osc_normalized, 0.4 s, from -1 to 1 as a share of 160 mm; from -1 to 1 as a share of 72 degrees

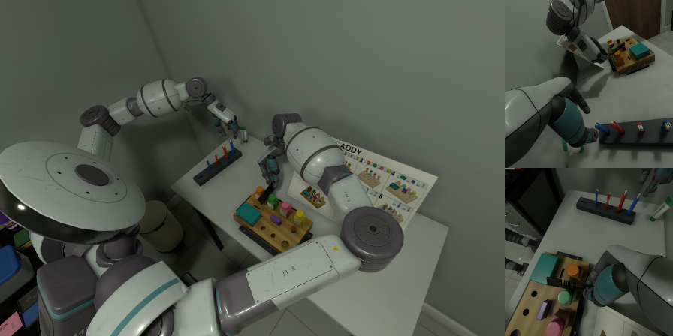R 641 -89 899, -40 -46 -79, 4 85 -52, 0, tips 21 48 152, 25 68 154, 9 56 79. L 733 233 950, 0 0 -100, -25 97 0, 23, tips 21 -28 153, 22 -88 155, 9 -54 93. Camera 221 -454 1634, 45 50 -74, 63 -76 -13

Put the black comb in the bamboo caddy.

[-0.085, 0.008, 0.254, 0.167, -0.088, 0.155, 1.00, 0.006, 0.001, 0.001, 0.000, 0.000, 0.000, 0.000, 0.000, 0.000, 0.000, 0.000, 0.000, 0.000, 0.000, 0.000, 0.62, 0.000, 0.000, 0.000, 0.000, 0.000, 0.000, 0.000, 0.000, 0.000]
